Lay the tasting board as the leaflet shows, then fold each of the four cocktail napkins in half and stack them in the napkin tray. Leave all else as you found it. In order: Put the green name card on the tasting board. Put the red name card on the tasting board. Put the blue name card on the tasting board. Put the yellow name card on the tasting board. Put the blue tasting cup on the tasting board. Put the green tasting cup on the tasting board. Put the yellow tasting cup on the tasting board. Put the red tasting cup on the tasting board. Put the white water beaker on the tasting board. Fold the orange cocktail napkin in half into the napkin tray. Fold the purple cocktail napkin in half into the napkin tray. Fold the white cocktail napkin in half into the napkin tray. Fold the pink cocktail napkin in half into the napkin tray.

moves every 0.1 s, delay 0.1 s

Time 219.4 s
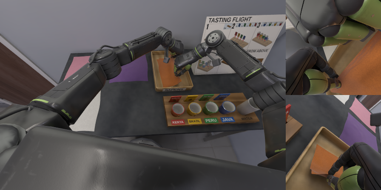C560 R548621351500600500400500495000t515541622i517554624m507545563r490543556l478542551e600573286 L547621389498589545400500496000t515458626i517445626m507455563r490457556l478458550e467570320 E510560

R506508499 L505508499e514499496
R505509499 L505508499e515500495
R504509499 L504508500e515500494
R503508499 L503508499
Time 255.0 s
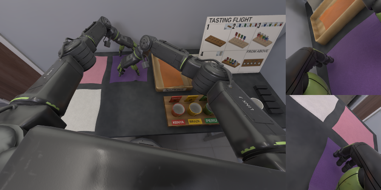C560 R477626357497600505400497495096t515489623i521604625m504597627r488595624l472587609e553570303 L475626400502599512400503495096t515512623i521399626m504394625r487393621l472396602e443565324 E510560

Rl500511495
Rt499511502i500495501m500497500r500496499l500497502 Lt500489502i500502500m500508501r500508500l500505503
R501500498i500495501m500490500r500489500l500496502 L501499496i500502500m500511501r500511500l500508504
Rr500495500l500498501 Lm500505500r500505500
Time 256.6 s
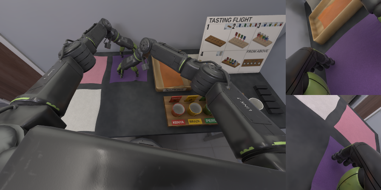C560 R477628356497600505400497495081t515499625i521596627m504595625r488596622l472596606e553572303 L475628400502599512400503495081t515501625i520405627m504406626r487404621l472404607e443566323 E510560

Rt502532499i499491502m500491500 Lt502467498i500509501m500509499
Rt502538495i500485502m500489499 Lt500504499i501495498m500499500
R501499499t499485499i501502498m500504500 L500499497501500500500i501490497m500495500
R501500499499500500500m500508500 L500499496502500500500
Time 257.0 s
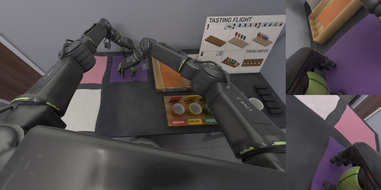C560 R477628357497600505400497495042t516529624i521584629m504587625r488596622l472596606e553572303 L475628400502599512400503495070t515493625i521408628m504407625r487404621l472404607e442566323 E510560

R500501499 L500500495504500500500
R499501499499500501500 L500501495505500500500i500495498
R500501498498500501500 L500502496505501499500
R502502499498500501500 L501502496505501499500t500490501i500496499m500502500
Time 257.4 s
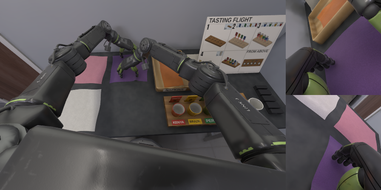C560 R477629357496600503400496495081t515499625i521595626m504595625r488596622l472596606e551572303 L475629399503598519400503496081t515501624i521405627m504405625r487404621l472404607e432570321 E510560

R502502499 L501502497504500500500t500501500i500492498m500499500l500499500
R501501498 L501501497503500500500t500502500i500496498m500499500
R501501498 L501501497m500499500l501500500
R501501499 L501501498i500503499
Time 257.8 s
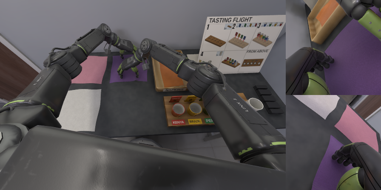C560 R477631357496600502400496495081t515499625i521595626m504595625r488596622l472596606e550573302 L475630399503597523400504497083t515500625i521401626m504405625r487404621l472404607e428572320 E510560

R501501499 L501501499i500504500
Li500501500
L501499498i500502500
hold
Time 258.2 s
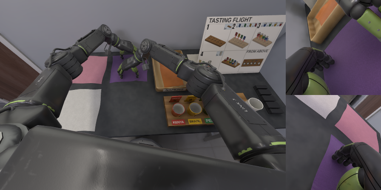C560 R477631357496600502400496495081t515499625i521595626m504595625r488596622l472596606e549573302 L475631399503597523400504497081t515501624i521405625m504405625r487404621l473404606e429572320 E510560

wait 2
R501501498499500499500t500500499 L501500498
R501501498498500498500 L501500498500499501500
Lt501500500
hold
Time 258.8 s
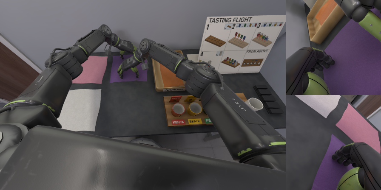C560 R477631357498600500400498495081t514499624i521595626m504595625r488596622l472596606e547572303 L475631399502597523400503496081t514501624i521405625m504405625r487404621l473404606e428572320 E510560

hold
hold
Rt501505501i500497500m500496500r500495500l500499501 Lt501496500i500502500m500501500r500507500l500505502
Lt501482501i500509501m500505500
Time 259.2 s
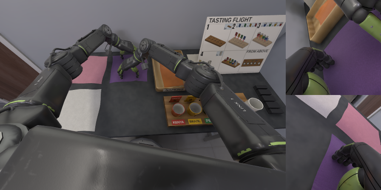C560 R477631357498600500400498495081t514499624i521594626m504595625r488595622l472596606e547572302 L475631399502597523400503496081t514501624i521406625m504405625r487406621l473405607e428572320 E510560

Ri500497500m500496500l500497501 Lt502466499i500517501m500509500
Rt501510501r500497500l500495502 Lt503455494i500522499m500513499r500503500l500503501
Rt501525500i500491501m500495500r500497500 Lt504466493i500517498m500511499r500505500l500505501
Rt502539496i499483500m500491500 Lt500525500i500487499m500496500r500498500l500499500
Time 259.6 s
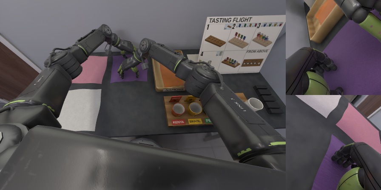C560 R477631357499600500400499495072t515503625i521589626m504590625r488589622l472590609e547572303 L475631399502597523400503496024t517461621i521427625m504418625r487413621l473411609e428572320 E510560

Rm500492499r500498500l500499500 Lt498536504i501479500
Rt502522495i500490498m500491499r500492500l500493500 Li501476500l500498499
Rt501506498i500490498m500487499r500484500l500484500 Lt500517499i500493499m500497500l500499500
Rt500497501i501493499r500484500l500485500 Lt501512499i500502500
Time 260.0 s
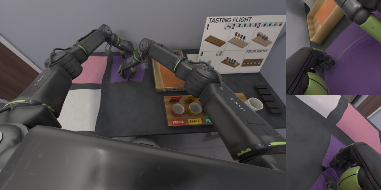C560 R477631357498600500400498495024t517537620i520574625m504578624r488581622l472581610e547572303 L475631399502597523400503496070t514493625i521405625m504410625r487409621l472409608e428572320 E510560

Rt499493503i500496500 Lt502510499i500505500
Rm500498501r500494500l500495500 Lt502508499
Rt499495502i500499500 Lt502497500i500506500m500505500r500505500l500504501
Rt499492501i500502500m500503501r500502500l500502501 Lt501494500
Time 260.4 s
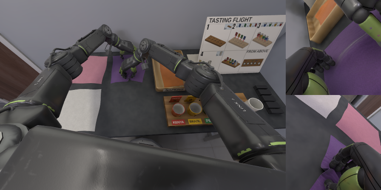C560 R477631357498600500400498495025t516532623i521572625m504571625r488569622l472571609e547572302 L475631399502597523400503496075t514501623i521411625m504411625r487410621l472409609e428572320 E510560

Rt499484502i500509501m500509501r500511500l500511501 Lt501493501i500504500
Rt499478501i500513500m500513500r500513500l501515500 Lt501496501m500500501r500505500l500504500
Rt500479501m500512500r500513500l501510499 Lt502481500i500509500m500504500r500506500l500506500
R502500499t500481500l500507499 Lt502468497i499516499m500508499
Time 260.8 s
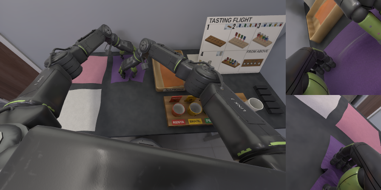C560 R477631357498600500400498495052t515517624i521583625m504583625r488582622l473585610e548572303 L474631399501597523400502496066t514496624i521416625m504415626r487417621l472416609e429572320 E510560

Rt500484500m500502500l500503499 Lt503464495i499517498m500509498r500503500l500503500
Rt500487499 Lt501507500i500492500m500497500r500495500l501497500
Lt500522502i501485501
Rt500493500 Lt499523502i501481501
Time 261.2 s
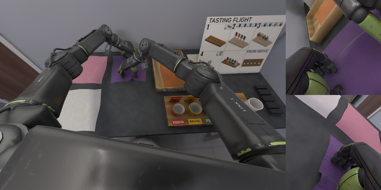C560 R477631357498600500400498495067t515503624i521585625m504586625r488586622l473587609e547572303 L475631399502597523400503496048t515480624i521419625m504417625r487416622l473415609e429572320 E510560

Rt500502501i500498500m500499500r500494500l500494500 Lt500515500i500494500l500498500
Rt500516501i500493500m500496500 L500499498t500510500i500501500m500499500l499498500
Rt501526499i500488500m500494500 Lt501508500
R500499498t501531497i500487499m500493499 Ll500499500
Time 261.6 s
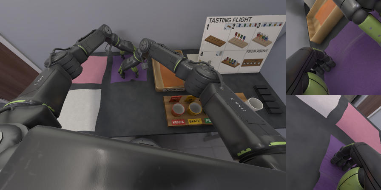C560 R477631357499600500400499496057t515508625i521578625m504583625r488580622l473582609e547572303 L475631399502597523400503496065t514494624i521414625m504415625r487414621l472412609e428572320 E510560

Rt501528496i500488499m500492499r500496500l500497500
Rt501522495i500487498m500489499r500490500l500491500 Lt501501500
Ri500489498m500489499r500488500l500488500
Rt500502500i500494499m500492500r500489500l500489500 Lt501500501
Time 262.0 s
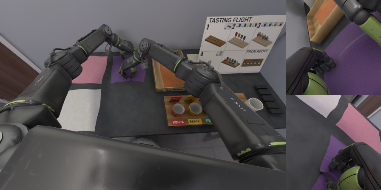C560 R477631357498600500400498495012t516540620i521562623m504570624r488571622l472573609e547572302 L475631399502597523400503496066t515495624i521415625m504415625r487414621l473412609e428572320 E510560

Rt499477504i500514502m500506501r500506500l500506500 Lt501500501
Rt499468505i500525503m500518502r500517500l500518500 Lt501499501
Rt499473503 L501499498t501498500
Rt499482501i500511500m500510500r500510499
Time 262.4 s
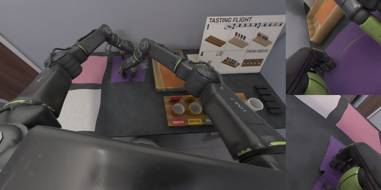C560 R477631357498600500400498495052t515516624i521582626m504583626r488582622l472585609e547572303 L475631399502597523400503496065t515494625i521415625m504415625r487414621l473412609e428572320 E510560

Rt499488500 Lt501498500
Rt500491500 Lt501498500
Rt500493499 Lt501497500
hold
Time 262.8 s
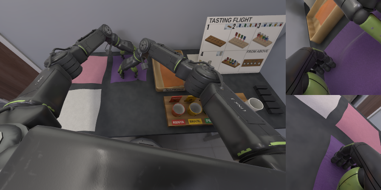C560 R477631357498600500400498495064t515506624i521585625m504586625r487586621l472587609e547572303 L475631399502597523400503496064t515494625i521415625m504415625r487414621l473412609e428572320 E510560

hold
Lt501496500
Rt500499500 Lt501496500
Lt501496500
Rt500500501 Lt501496500
R503499499t500501501i500499500m500499500r500498500l500499500
Rt500508501i500497500m500498500r500494500l500495500
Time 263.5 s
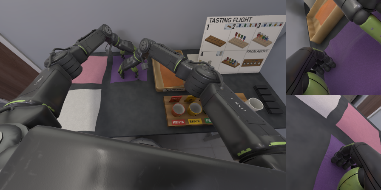C560 R477631357498600500400498495065t515505624i521585625m504586625r487586621l472587609e548572303 L475631399502597523400503496062t515492624i521415625m504415625r487414621l473412609e428572320 E510560

R501500498t501521498i500490499m500495499
Rt502534494i500484498m500492499
R498500498t503543489i500480497m500488498r500497500l500497500
R497500498t499491501i500505501m500500501r500501500l500501500
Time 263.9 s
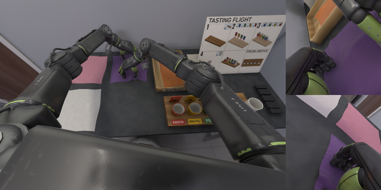C560 R477631357498600500400498496030t516530622i521572624m504579624r487580621l472582609e547572303 L475631399502597523400503496062t515491624i521415625m504415625r487414621l473412609e428572320 E510560

R498498498t498480505i500508502m500500502r500498500l500498500
R499498498t498474505i500511501m500504501r500500501l501500500
R499499498t499491501i500502500m500498500r500496500l500496500
R500500499t500492501i500501500m500499500r500499500l500499500
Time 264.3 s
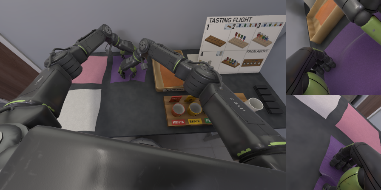C560 R476631357498600500400498495042t515521624i521577625m504578625r487579622l473581609e546572303 L475631399502597523400503496061t515491624i521415625m504415625r487414621l473412609e428572320 E510560

R500500499t500495500r500499500 Lt500499500
Rt500497500i500499500m500499500r500499500l500499500
R501500498t500499500i500499500l500499500
R500500498t500506500i500497500m500498500r500494500l500494500
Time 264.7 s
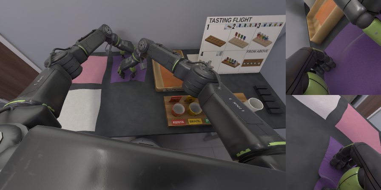C560 R475631357498600500400498495043t515518624i521577625m504576625r488576622l472579609e546572302 L475631399502597523400503496061t515491624i521415625m504415625r487414621l473412609e428572320 E510560

R499500498t501521496i500490498m500494498 Lt501500500
R499500498t503535489i500483496m500491497
R498500498t504538485i500480495m501488497r500497500l500496500
R498498498t502517494i500489498r500495500l500495500
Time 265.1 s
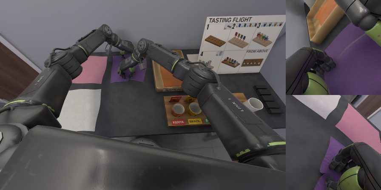C560 R474632357498600500400498495000t518549615i521560622m504567623r488571622l472573609e545572302 L475631399502597523400503496062t515491624i521415625m504415625r487414621l473412609e428572320 E510560

R499498498t497476509i500509504m500502503r500498500l500498500
R499498498
R499498498t498478507i500506502m499503502r500499500l501500500 Lt500501500
R499499498i500503501r500499500l500499500
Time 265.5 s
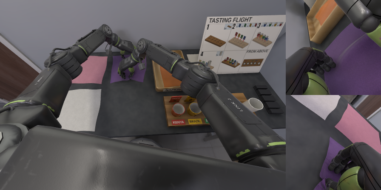C560 R473631357498600500400498495023t515529624i521567625m504568625r488568622l472571609e544572302 L475631399502597523400503496062t515491624i521415625m504415625r487414621l473412609e428572320 E510560

R499500499t500498501i500499500m500499500
Rt500503500i500498500r500495500l500494500
R500500498t501511498i500495499m500498499
R499500498t502523493i500489497m500495498
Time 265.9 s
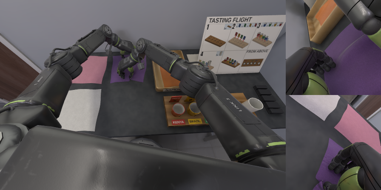C560 R473631357498600500400498495022t515529624i521565625m504566625r488564622l472566609e543572302 L475631399502597523400503496062t515491624i521415625m504415625r487414621l473412609e428572320 E510560

R498500498t503533486i499484494m500491497r500498500l500498500
Rt502523490i499488496r500498500l500498500 Lt500501500
Rt498482506i500507503m500502502r500502500l500502500
hold
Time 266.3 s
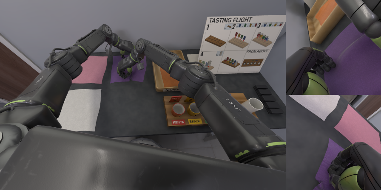C560 R472632357498600500400498495000t516548618i520559624m504559623r488562622l472564609e542572302 L475631399502597523400503496062t515491624i521415625m504415625r487414621l473412609e428572320 E510560

Lt500502500
Ri501505501
Rt500495501i501503500
hold
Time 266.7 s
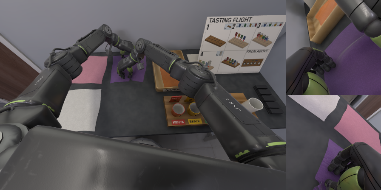C560 R472631357498600500400498495016t515532624i521564625m504564625r488565622l472566609e542572302 L475631399502597523400503496062t515491624i521415625m504415625r487414621l473412609e428572320 E510560

Rt500495501
Ri500499500
Rt501494501 L499498499
L498498499500500499500
Rt501494501 Lt500502500
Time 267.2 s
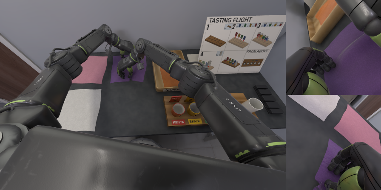C560 R472631357498600500400498495018t515531624i521564625m504564625r488565622l472566609e542572302 L475631399502597523400503496063t515492624i521415625m504415625r487414621l473412609e428572320 E510560

Lt500500501
Rt500494501 Lt500499500i500501500r500504500l500504500
Lt500493500i500504500m500502500r500502500
Rt500495502 Lt501483499i500508500m500504500r500501500l500501500
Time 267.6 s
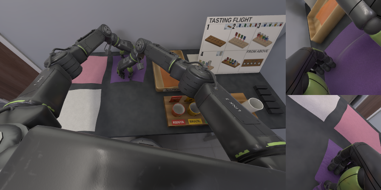C560 R472631357498600500400498495019t515529624i521564625m504564625r488565622l472566609e542572302 L474631399502597523400504496061t515491625i521416625m504415625r487417621l473416609e428572320 E510560

Lt502474496i500513499m500507499r500499500l500498500
Lt500501500i500499500m500501500r500501500l500499500
L501498498t499511500l500501500
Lt499515502
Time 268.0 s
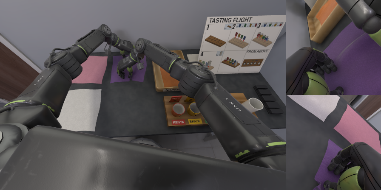C560 R472631357498600500400498495019t515530625i521564625m504564625r488565622l472566609e542572302 L475631399503597523400504496048t515482624i521420625m504419625r487417621l473415609e428572320 E510560

Li500498500
Rt500495500 Lt500501500i500501500m500501500r500502500l500502500
Lt500499500
hold
Li500501500m500501500
R501498498
hold
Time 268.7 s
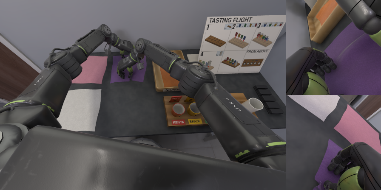C560 R472631357498600500400498495020t515529624i521564625m504564625r488565622l472566609e542572302 L474631399503597523400504496053t515487625i521419625m504419625r487419621l473417609e428572320 E510560

R501499498
Rt500501500
hold
R501498498i500501500m500501500r500501500l500501500
R501495498t500501500
R502490498t500502500
